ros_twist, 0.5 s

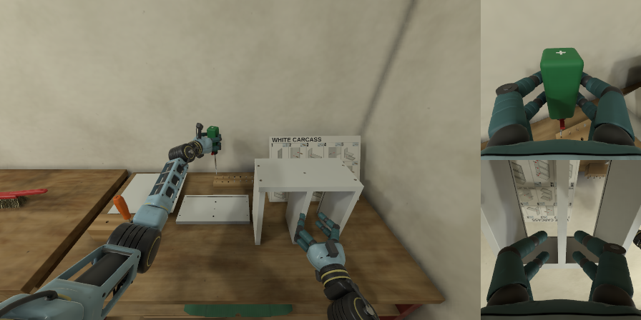R 531 -57 187, 94 35 1, -35 94 -1, 38, tips 19 -27 131, 19 27 131, -19 27 131, -19 -27 131. L 794 373 261, 98 -6 -19, -6 -100 -2, 34, tips 20 24 130, 19 -26 130, -19 -25 130, -19 25 131. Base. Head 18 33. Camera 139 29 629, 79 26 -55, 32 -95 0

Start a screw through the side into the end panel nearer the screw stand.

right_twist: {linear: {x: 0.000, y: 0.000, z: 0.000}, angular: {x: 0.00, y: 0.00, z: 0.00}}
right_gripper: {position: 0.038}
right_thumb: {thumb_x: 0.000, thumb_y: 0.000, thumb_z: 0.000}
right_index: {index_x: 0.000, index_y: 0.000, index_z: 0.000}
right_middle: {middle_x: 0.000, middle_y: 0.000, middle_z: 0.000}
right_ring: {ring_x: 0.000, ring_y: 0.000, ring_z: 0.000}
left_twist: {linear: {x: 0.000, y: 0.001, z: -0.042}, angular: {x: 0.00, y: 0.00, z: 0.00}}
left_gripper: {position: 0.019}
left_thumb: {thumb_x: 0.000, thumb_y: 0.000, thumb_z: 0.000}
left_index: {index_x: 0.000, index_y: 0.000, index_z: 0.000}
left_middle: {middle_x: 0.000, middle_y: 0.000, middle_z: 0.000}
left_ring: {ring_x: 0.000, ring_y: 0.000, ring_z: 0.000}
cmd_vel: {linear: {x: 0.000, y: 0.000}, angular: {z: 0.000}}
head: {pan: 0.00, tilt: 0.00}
